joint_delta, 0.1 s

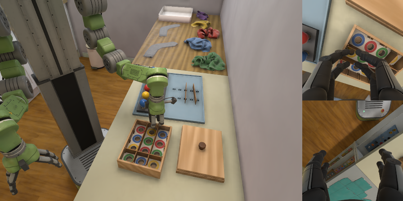R joints 14 -21 72 62 119 149 15, 459 -294 148, 0 0 -100, 0 100 0, 126, tips 18 -74 147, 18 74 147, -18 74 147, -18 -74 147. L joints 1 -4 55 57 128 138 -83, 525 207 111, 0 -1 -100, 87 -49 0, 12, tips 18 14 146, 18 -14 147, -18 -14 147, -18 14 146. Torso joints 803. Base. Camera 958 -186 784, -56 48 -67, 64 77 0

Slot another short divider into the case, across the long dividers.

R500500500500500500500500 L562476508522492512530499t500500500i500500500m500500500r500500500 B500500500
